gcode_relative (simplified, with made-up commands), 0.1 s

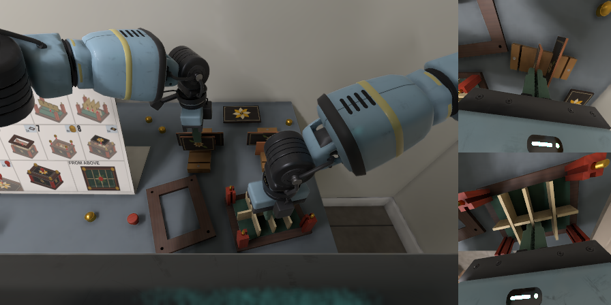R 320 -97 48, 0 0 -100, 23 -97 0, 4. L 531 89 90, 0 1 -100, 100 1 0, 3. Base. Head 0 50. Camera 93 0 541, 64 0 -76, 0 -100 0

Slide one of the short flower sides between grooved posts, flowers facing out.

T1 G91 G1 X0.0 Y0.0 Z0.0 A0.0 B0.0 C0.0 S0.0
T2 G91 G1 X0.2 Y-0.1 Z5.8 A0.0 B0.0 C0.0 S0.0
